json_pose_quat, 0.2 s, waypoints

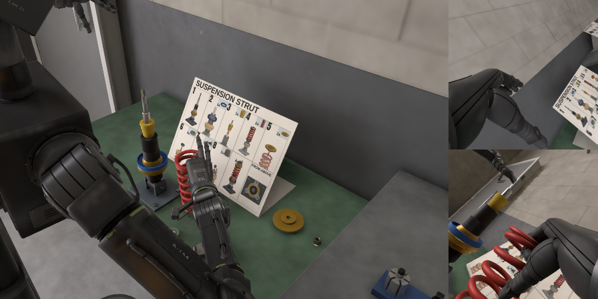R 395 -17 177, 35 73 -58, 25 53 81, 29, tips 12 -13 102, 17 26 69, 6 31 62, -15 121 82, -32 104 71. L 401 451 461, 40 -43 -81, -71 41 -57, 81, tips 13 10 103, 18 -89 104, 3 -90 105, -11 -90 102, -24 -88 86. Base. Camera -37 -694 835, 51 63 -59, 78 -63 0
{"right": {"position": [0.395, -0.017, 0.177], "rotation": [0.100, 0.195, 0.868, 0.445], "gripper": 0.029, "thumb": [0.012, -0.013, 0.102], "index": [0.017, 0.026, 0.069], "middle": [0.006, 0.031, 0.062], "ring": [-0.015, 0.121, 0.082], "little": [-0.032, 0.104, 0.071]}, "left": {"position": [0.401, 0.451, 0.461], "rotation": [0.079, -0.454, 0.835, -0.301], "gripper": 0.081, "thumb": [0.013, 0.010, 0.103], "index": [0.018, -0.089, 0.104], "middle": [0.003, -0.090, 0.105], "ring": [-0.011, -0.090, 0.102], "little": [-0.024, -0.088, 0.086]}, "base": [0.000, 0.000, 0.000]}

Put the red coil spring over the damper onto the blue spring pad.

{"right": {"position": [0.394, -0.018, 0.181], "rotation": [0.101, 0.195, 0.868, 0.446], "gripper": 0.014, "thumb": [0.012, 0.002, 0.106], "index": [0.017, 0.025, 0.067], "middle": [0.008, 0.031, 0.062], "ring": [-0.015, 0.120, 0.082], "little": [-0.032, 0.103, 0.072]}}
